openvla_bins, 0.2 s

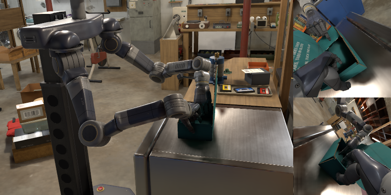R 184 114 1164, 43 74 52, 14 -62 77, 19, tips 16 23 124, 15 72 125, 6 43 71, -10 40 63, -22 39 57. L 248 85 1334, 18 90 41, 25 -44 86, 46, tips 15 -3 124, 14 -85 125, 6 -44 73, -10 -41 64, -21 -40 58. Base. Camera 1438, -5 -93 -36

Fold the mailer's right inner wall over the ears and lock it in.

128 129 129 111 133 135 10 128 128 128 128 128 128 128 128 128 128 128 128 128 128 128 128 128 128 128 128 128 122 128 128 128 128 128 128 128 128 128 128 128 128 128 128 128 128 128 128
